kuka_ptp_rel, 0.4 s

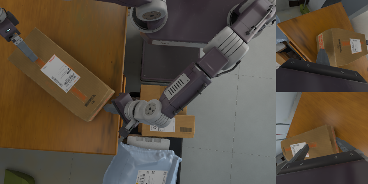R joints 81 49 46 24 92 -43, 240 -628 924, 39 18 -90, -55 -74 -39, 110. L joints -42 55 53 40 52 153, 428 -318 878, -3 -64 -77, -74 -50 45, 0. Torso joints 525. Camera 434 -213 1704, -9 0 -100, -7 100 1

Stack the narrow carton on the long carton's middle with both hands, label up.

R: PTP_REL {A1 -1.08, A2 -6.13, A3 1.73, A4 -1.96, A5 3.71, A6 1.80}
L: PTP_REL {A1 3.60, A2 -4.95, A3 9.31, A4 2.83, A5 -2.16, A6 -6.29}
L: GRIP(0.1)
